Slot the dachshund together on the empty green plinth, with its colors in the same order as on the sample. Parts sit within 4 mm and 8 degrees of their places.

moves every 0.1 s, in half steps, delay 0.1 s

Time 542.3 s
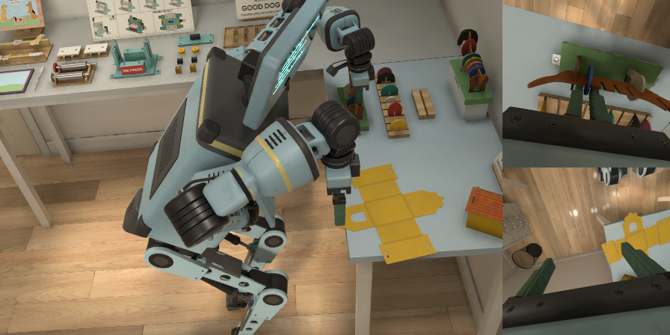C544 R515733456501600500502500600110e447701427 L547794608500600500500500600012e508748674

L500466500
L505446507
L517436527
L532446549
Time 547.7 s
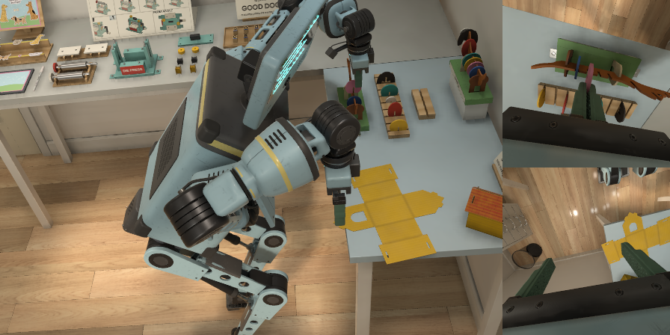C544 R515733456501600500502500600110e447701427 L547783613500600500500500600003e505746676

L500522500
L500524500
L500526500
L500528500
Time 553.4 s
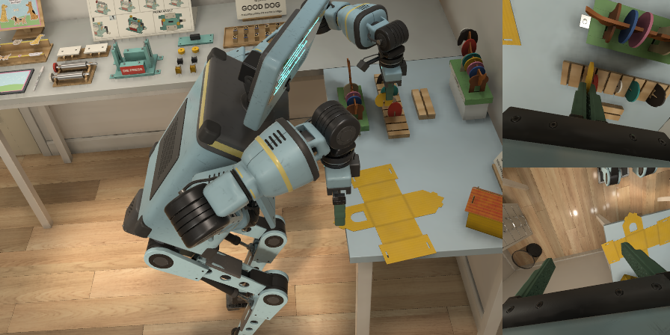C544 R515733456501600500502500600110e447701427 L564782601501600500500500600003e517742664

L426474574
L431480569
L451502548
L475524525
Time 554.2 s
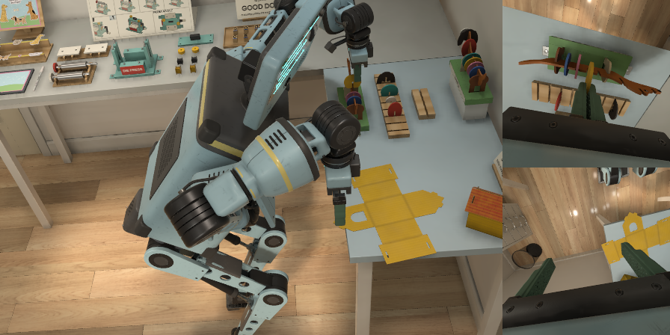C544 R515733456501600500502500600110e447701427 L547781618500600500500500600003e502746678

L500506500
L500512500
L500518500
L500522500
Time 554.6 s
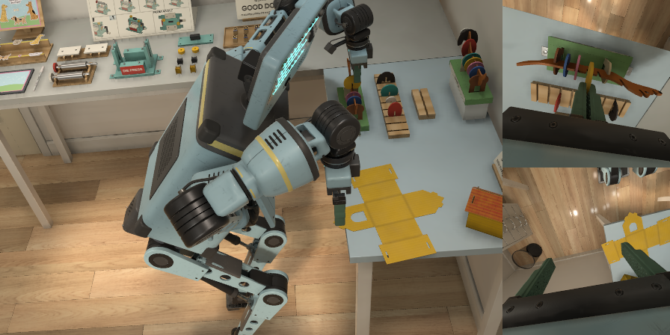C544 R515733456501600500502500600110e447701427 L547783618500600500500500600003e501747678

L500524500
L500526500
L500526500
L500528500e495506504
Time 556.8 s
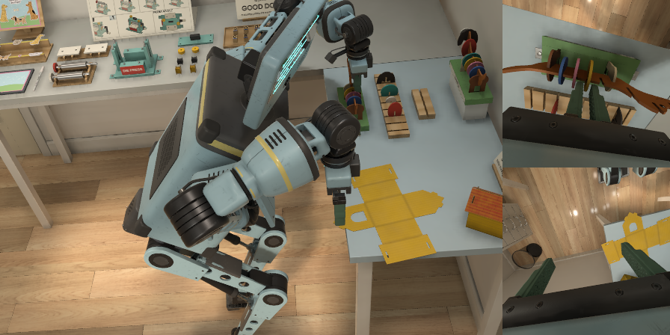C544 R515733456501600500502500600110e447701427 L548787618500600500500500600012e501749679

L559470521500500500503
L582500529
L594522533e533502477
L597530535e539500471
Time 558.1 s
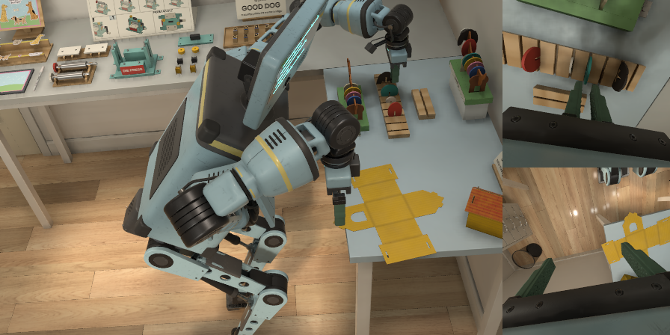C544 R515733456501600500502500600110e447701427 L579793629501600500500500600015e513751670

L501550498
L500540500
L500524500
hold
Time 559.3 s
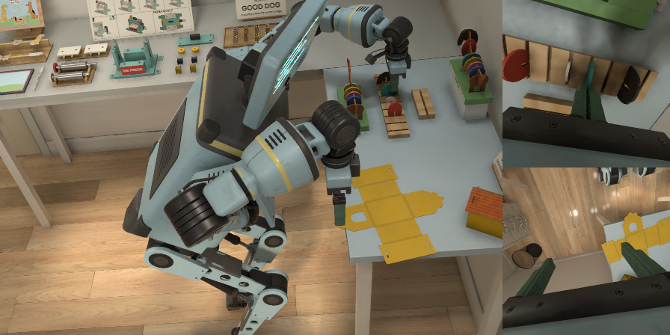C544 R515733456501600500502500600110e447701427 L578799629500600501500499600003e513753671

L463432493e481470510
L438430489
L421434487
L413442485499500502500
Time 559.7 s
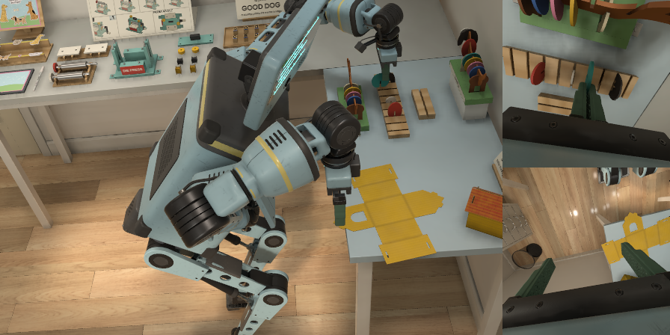C544 R515733456501600500502500600110e447701427 L566786627501600501500499600003e507748675

L411448484
L417454485
L440484488e474492515
L465514493
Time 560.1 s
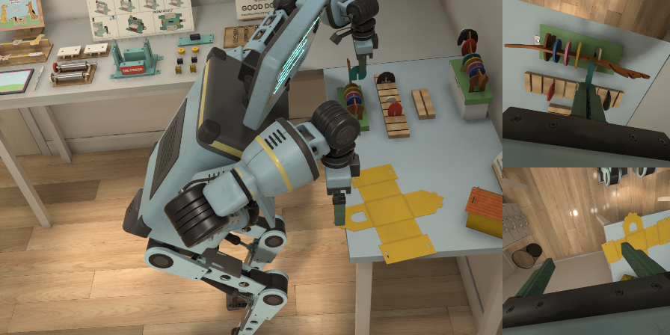C544 R515733456501600500502500600110e447701427 L549778624501600501500499600003e500746679

L486518497
L496508500
hold
hold
L500506500498500499500
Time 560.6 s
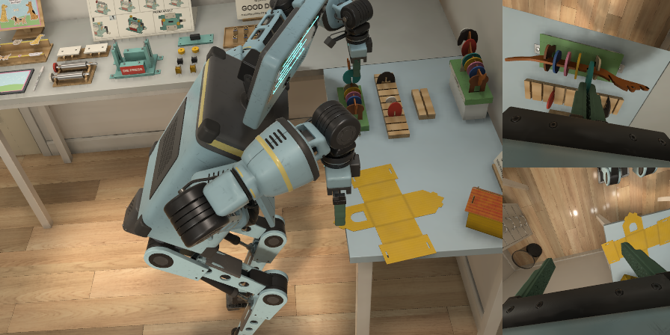C544 R515733456501600500502500600110e447701427 L547780623500600500500500600003e499747680

L500512500
L500518500
L500524500
L500526500
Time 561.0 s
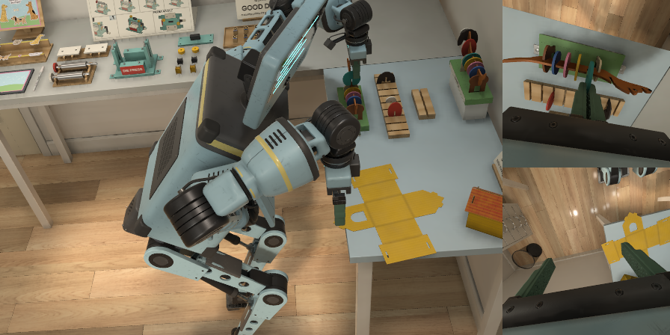C544 R515733456501600500502500600110e447701427 L547783623500600500500500600003e498748681

L500528500
L499530502
L499530502
L499530502
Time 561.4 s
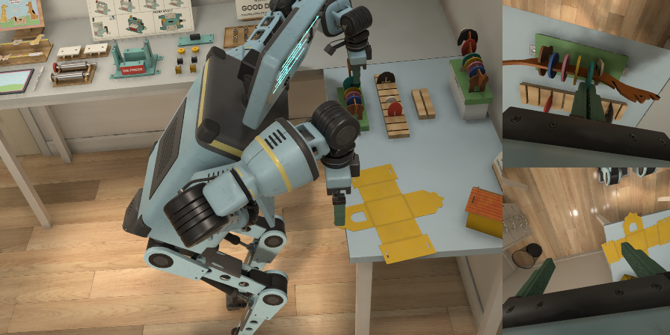C544 R515733456501600500502500600110e447701427 L547788623500600499500501600003e498750681

L499530502
L500526500
L500520500
L500514500
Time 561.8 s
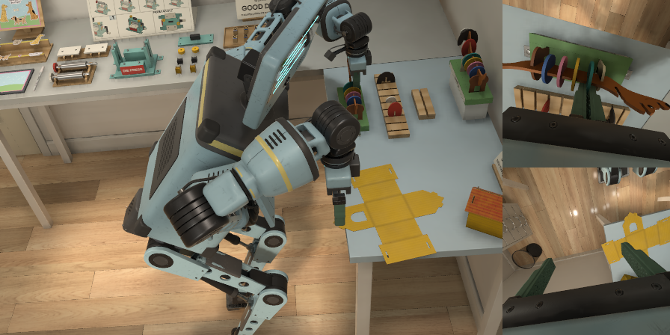C544 R515733456501600500502500600110e447701427 L547793623500600499500501600003e497752682

hold
hold
L500500500
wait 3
L500500500500500500510
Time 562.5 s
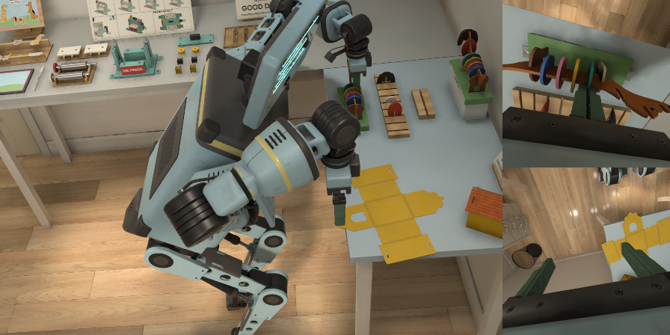C544 R515733456501600500502500600110e447701427 L547793623500600499500501600003e497752682

L500500500500500500509
hold
hold
L500492500
L500474500
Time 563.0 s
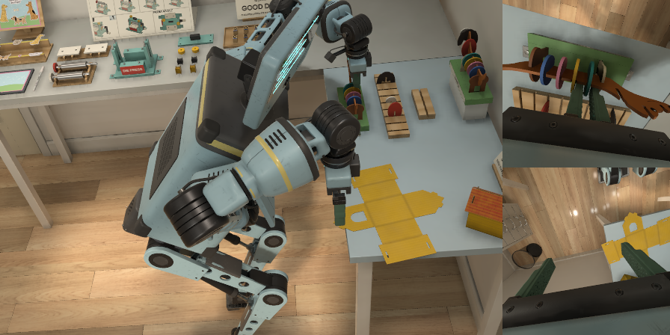C544 R515733456501600500502500600110e447701427 L547793623500600499500501600012e497752682

L504452497
L517434489
L536440476500500500503
L559476462
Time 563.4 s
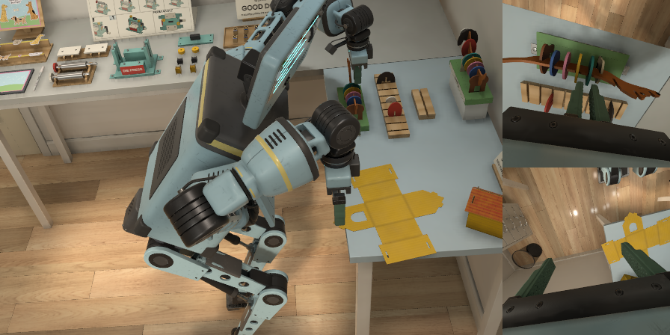C544 R515733456501600500502500600110e447701427 L550782622501600499500501600012e503747678

L575510454e563486450
L581526451e564492446
L580526450e560496444
L577528451500500500500
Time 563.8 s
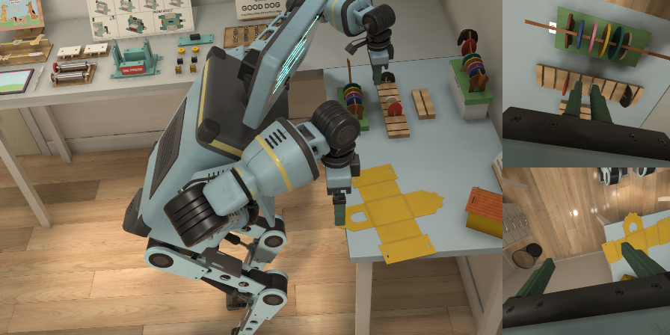C544 R515733456501600500502500600110e447701427 L568784610500600500500500600015e516745666

L568528459
L544532474
L523528487501500498500
hold
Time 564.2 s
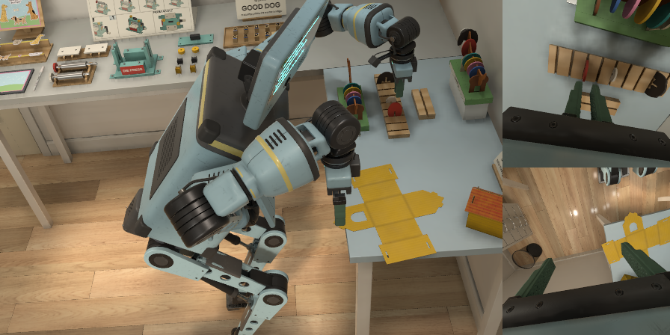C544 R515733456501600500502500600110e447701427 L578790604499600500500500600015e524747658

L503504499
L500500500
hold
hold
R499500497
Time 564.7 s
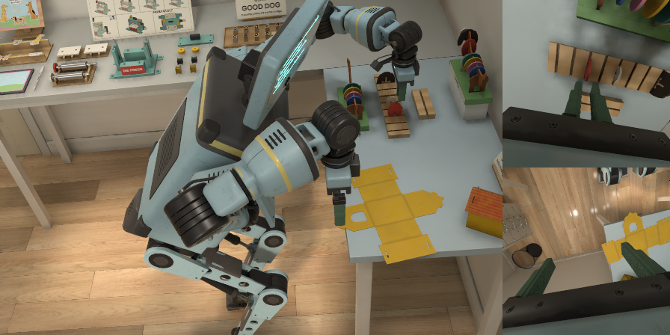C544 R515733456501600500502500600110e447701427 L578791603500600500500500600015e524748658

R500502491501502498500
R500506484505504496500
R499508477507506495500
R498510470507508495500
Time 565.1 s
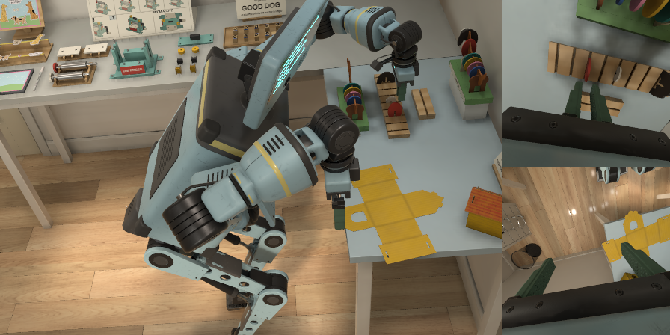C544 R515734452504600503505496600110e446704424 L578791603500600500500500600015e524748658

R500514466508508493500
R500520462509508491500
R502524458511508492500e482544465
R504530459514508492500
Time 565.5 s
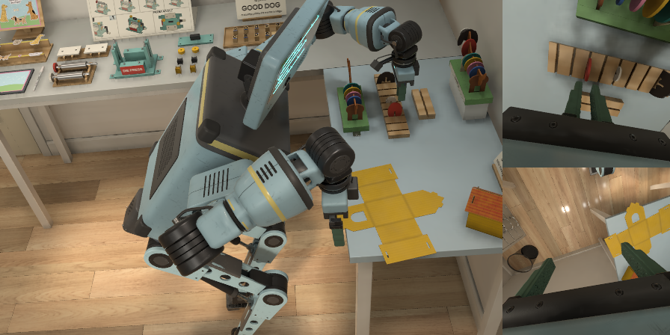C544 R515738444509599510510489599110e442713417 L578791603500600500500500600015e524747658

R509536462514508492500
R513542464515508492500
R517546468516506491500
R524552477516504491500e514582462
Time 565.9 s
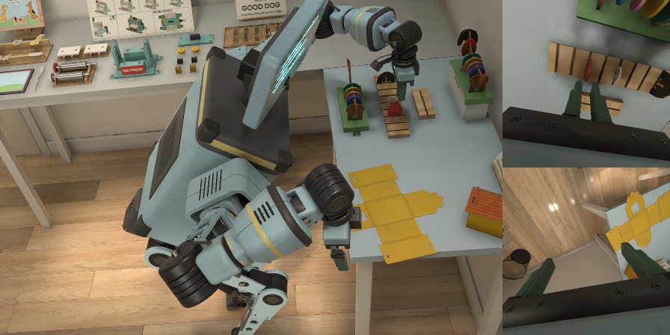C544 R518747436517596521515476596110e441728408 L578791603500600500500500600015e524747658

R532554488515502492500e526584464
R538556500515498494500e538586468
R543556512513496493500e546584475
R550554525513494493500e555578482
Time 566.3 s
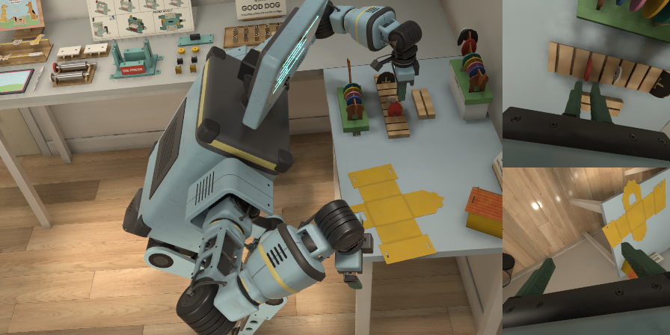C544 R527761437523591534512463592110e449747401 L578791603500600500500500600015e524747658

R556548539511490492500e567574486
R560542553509486491500e575568495
R562536566505484491500e583558502
R563528577503482490500e592546511
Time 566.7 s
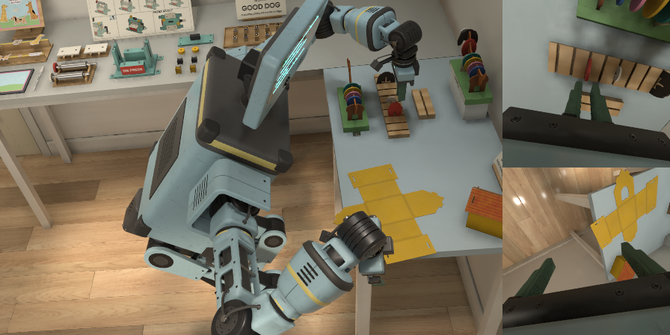C544 R539769447524588541501457590110e466762400 L578791603500600500500500600015e524747658

R559518589499482488500e594534519
R553510595497480489500e595522526
R548504601495478488500e590510531
R542498603492480485500e590498540
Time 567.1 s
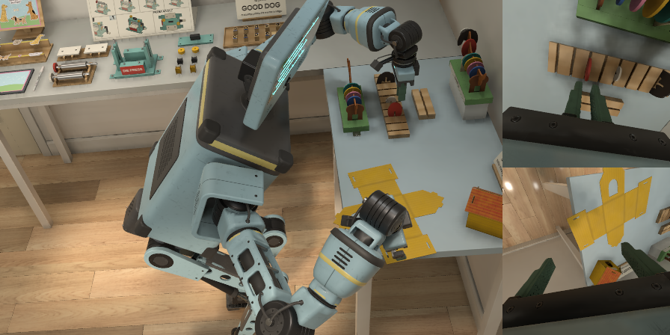C544 R551772468524587543483460590110e487767406 L579790603500600500500500600015e524747658

R535494603491480484500e585494541
R528490604490480485500e580478546
R521488600488480484500e575472550
R515486594486480483500e566470550
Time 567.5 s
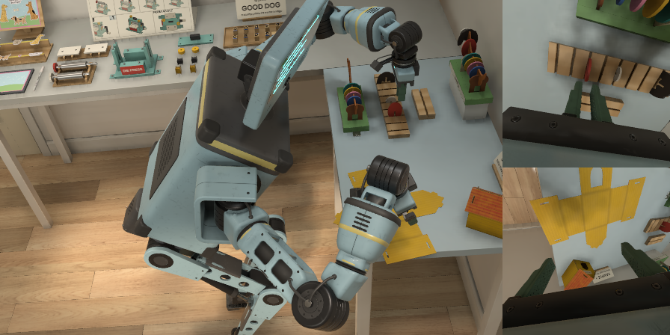C544 R558770490528587540465471589110e505764416 L579791603500600500500500600015e524747658

R508488586486482483500e557466549
R504488580486484483500e549464547
R500490571488486484500e541468545
R498490563488488484500e533464540
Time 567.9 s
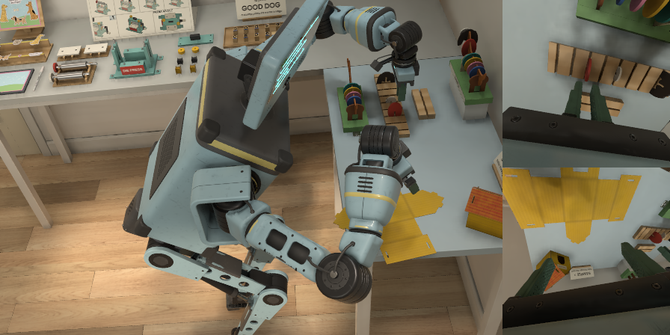C544 R559767508534588534452485586110e517756427 L578791604500600500500500600015e524747658

R498492554489490487500e527466538
R497494544490490490500e523476533
R497496535491492491500e516478525
R497498526495494493500e512484520
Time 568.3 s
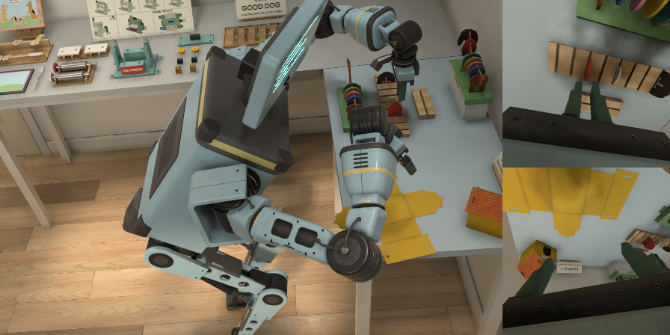C544 R559766519540587529445497583110e522750434 L578791603500600500500500600015e524747658

R497498519496496495500e506488510
R499498511
hold
hold
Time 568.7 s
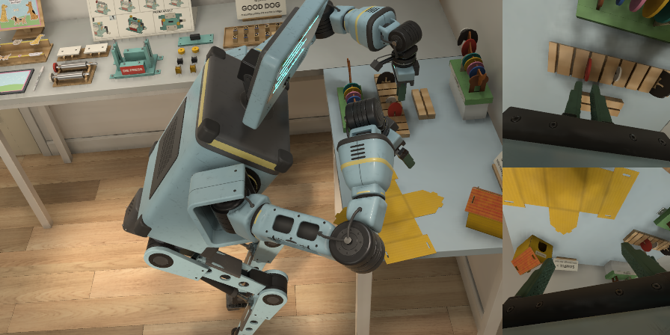C544 R558766521541587528443500582110e523748436 L578791603500600500500500600015e524747658

R498500504501500498490
R495502527504496497500
R488502555505492496475
R483504582506490494500
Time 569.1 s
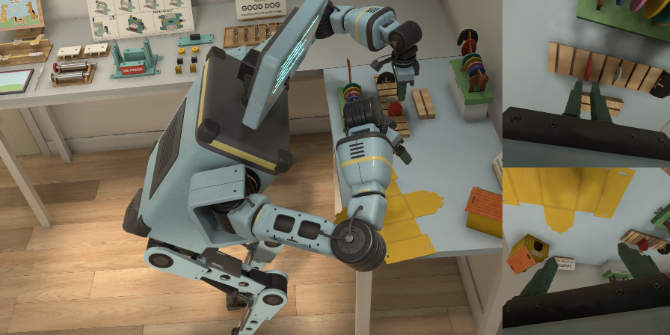C544 R557766527542585531441500581086e525748440 L578791603500600500500500600015e524747658

R479506598506490494482
R477506606507488492500
R477504606507488492481
R477504606508488493500
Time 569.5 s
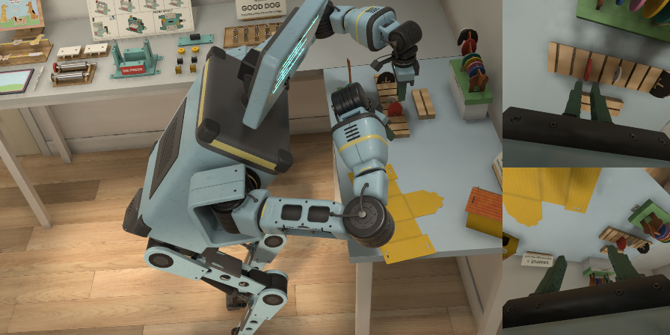C544 R552767553543581539433499575051e533747456 L578791603500600500500500600015e524747658

R477504606508488493481e521494579
R477506606508488493500e516494579
R477504606509488491482e512498582
R475504605509486491500e507498583
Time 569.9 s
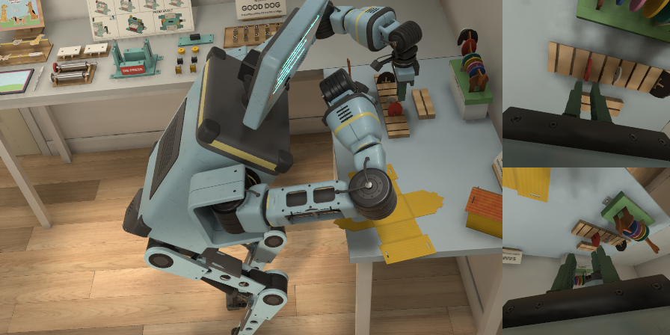C544 R548768574544577547428499569020e537746474 L578791603500600500500500600015e524747658

R475506605507486492487
R482516600507488492500
R487528591507490495494
R495542572506494497500
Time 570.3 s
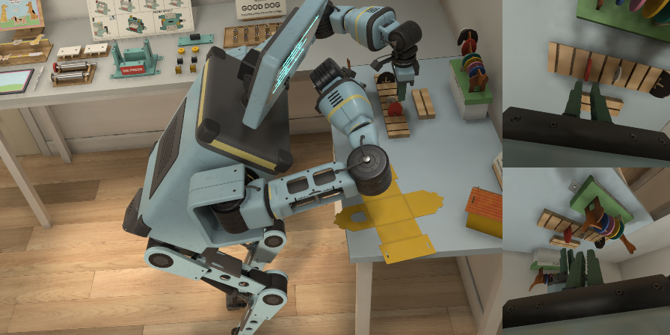C544 R543772596543572555422500562000e537747492 L578791604500600500500500600015e524747658

R503550554504496497500
R507550533
R507542520501498498500
R507526508
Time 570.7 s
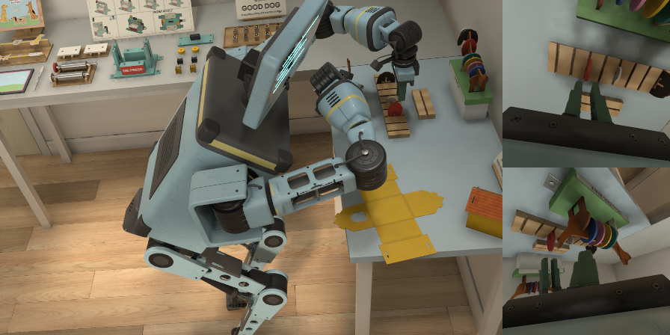C544 R544782604543571556420500560000e537753499 L578791603500600500500500600015e524747658

hold
hold
hold
L500524500
L500548500
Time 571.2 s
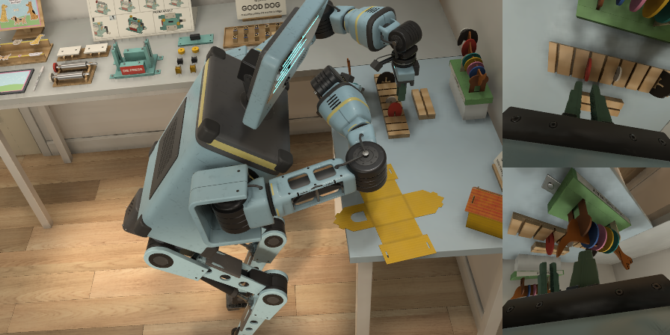C544 R545783605543570557420500560000e537753499 L579791603500600500500500600015e524748658

L499552502
L500542500
L498524499
hold
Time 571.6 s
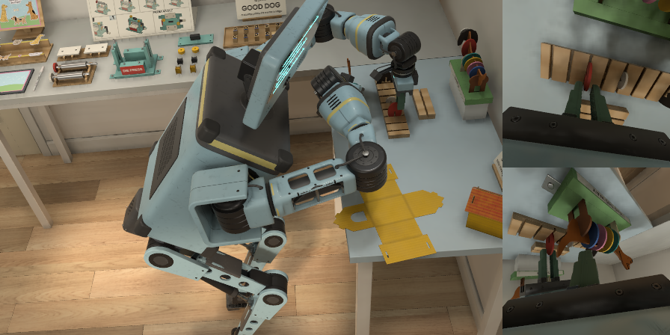C544 R545783605543570557420500560000e537753499 L578801603500600500500500600015e524752659

L500500500
L500500500500500500485
hold
hold
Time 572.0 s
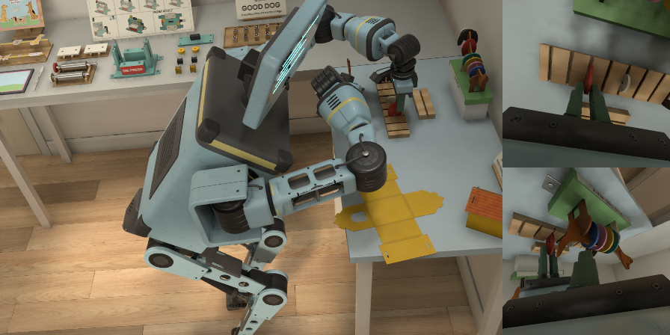C544 R545783605543570557420500560000e537753499 L578802603500600500500500600004e524752659

hold
L500496500
R501504503 L498474504
R504508505499502502500 L490450510
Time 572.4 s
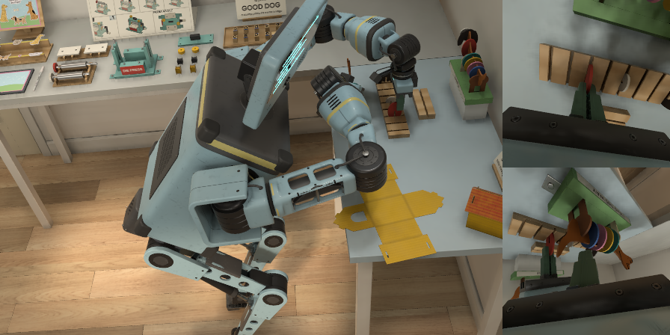C544 R545783605543570557420500560000e537754499 L578799604500600500501500600003e524752659

R503512504 L469440531
R501516503500500500500 L447440551e455476546
R499514502 L437444561e444478554
R500510500 L434444562e440482552
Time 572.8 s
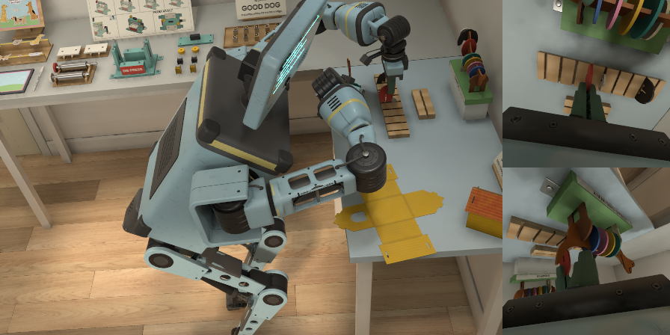C544 R545787605543571556421500561000e537755499 L568786613500600500500500600003e515747668

R501506498 L435444560
R500506500 L437446561
R500506500 L437446561
L441452559
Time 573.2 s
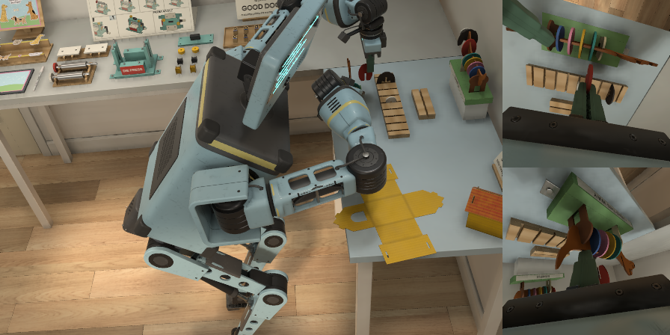C544 R545787605543570557420500561000e537756499 L554774627500600500500500600003e501745678

L456472544
L471496528
L486504513
hold
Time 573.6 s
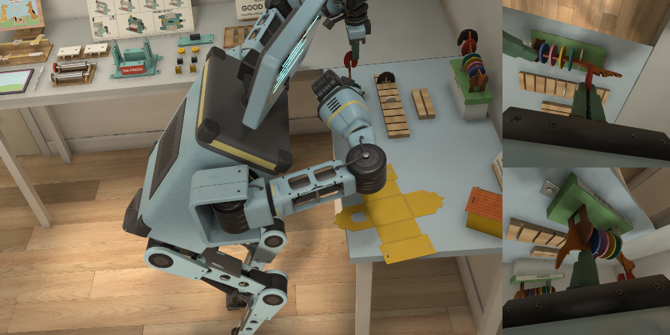C544 R545787605543570557421500561000e537756499 L547771634500600500500500600003e495747682

hold
hold
L502508501
L500514500
L500522500
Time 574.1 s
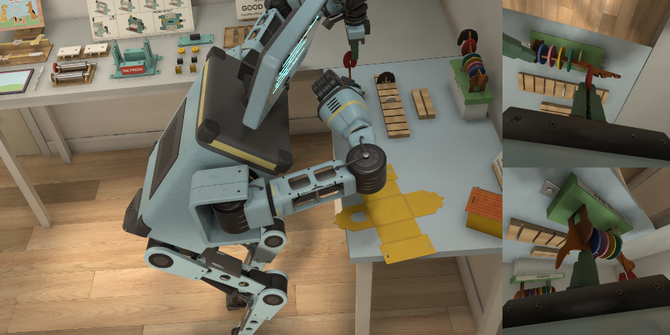C544 R545787605543570557421500561000e537756499 L547772634500600500500500600003e494747682

L500530500
L502532501
L502530501
L500530500
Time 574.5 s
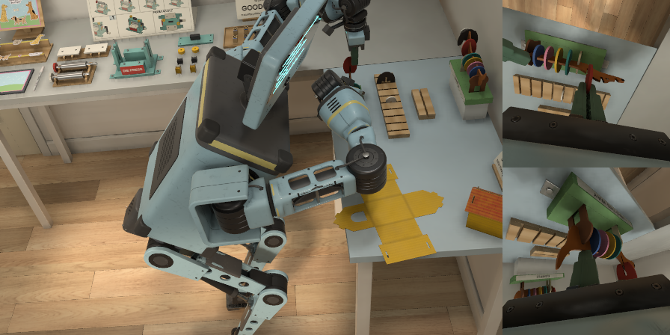C544 R545787605543570557421500561000e537756499 L547777634500600500500500600003e493750683

L501528503
L501526503
L500526500
L500528500
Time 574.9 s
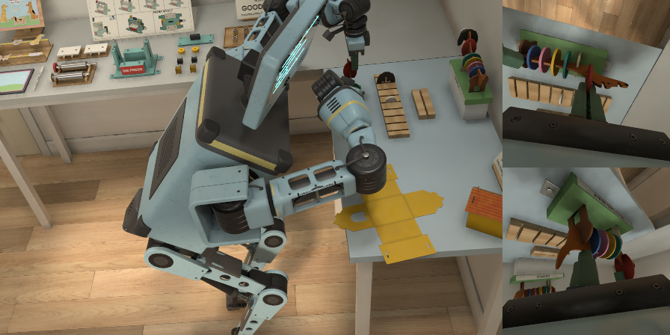C544 R545787605543570557421500561000e537756499 L547782634500600499500501600003e493751684

L500532500e490504506
L500530500
L500528500
L500520500
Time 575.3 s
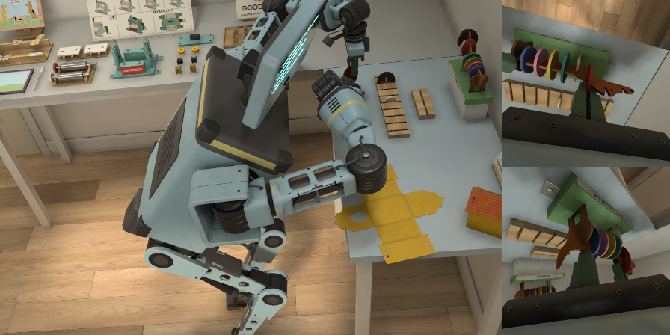C544 R545787605543570557421500561000e537756499 L547787634500600500500500600003e492752685

hold
hold
L502500501
hold
hold
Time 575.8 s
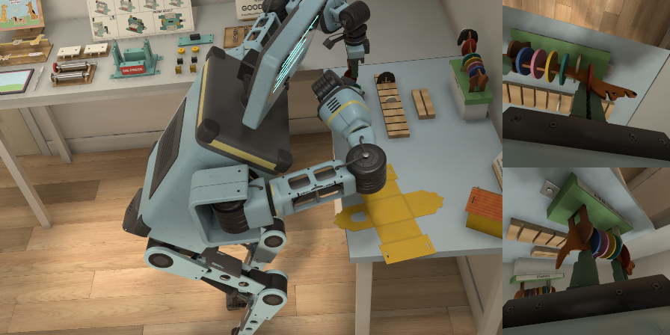C544 R545787605543570557421500561000e537756499 L547788634500600500500500600003e492752685

L500500500
L500500500500500500510
L500500500500500500509
hold
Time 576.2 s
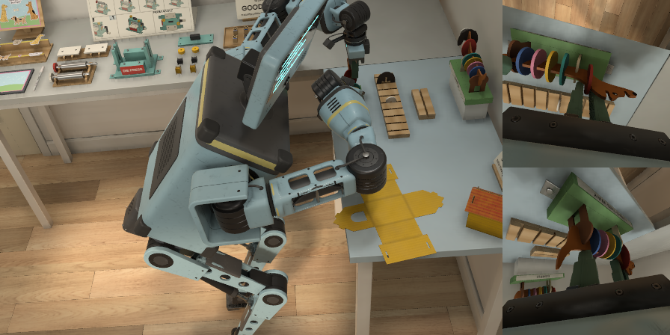C544 R545787605543570557421500561000e537756499 L547788634500600500500500600013e492752685

hold
L500494500
L500476500
L505454503
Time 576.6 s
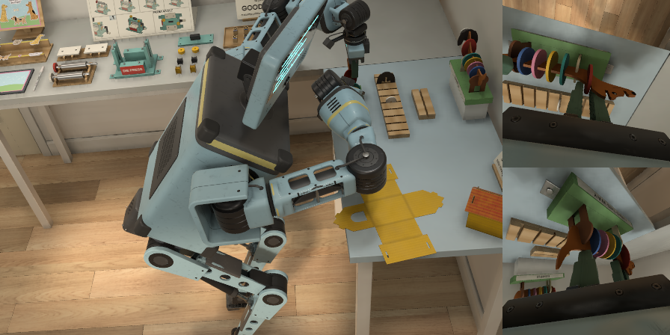C544 R545787605543570557421500561000e537756499 L547786634500600500500500600012e492752684

L520438509
L540450515
L560492524
L575528529500500500503
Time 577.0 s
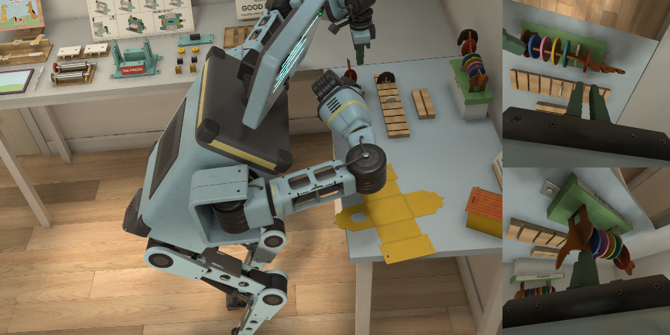C544 R545787605543570557421500561000e537756499 L555777637500600500500500600012e497749681

L580542532e529504484
L580546532e534500480
L577546530
L565544526
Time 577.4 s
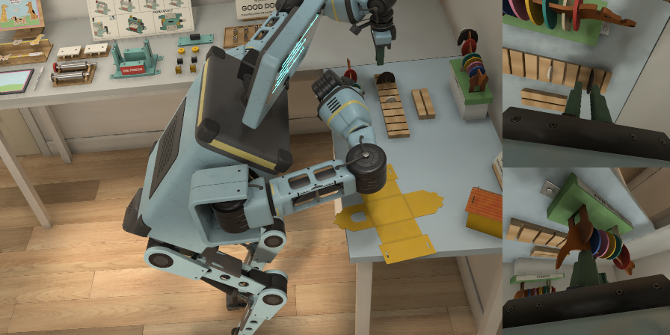C544 R545787605543570557421500561000e537755499 L573787644499600499500501600015e505750677

L543540517
L520532509
L507516504
hold
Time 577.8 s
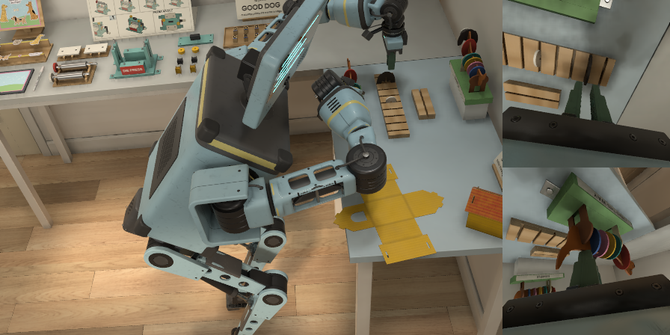C544 R545787605543570557421500561000e537755499 L578793646500600500501500600015e508752675

hold
L503522499
L503544499
L502550501
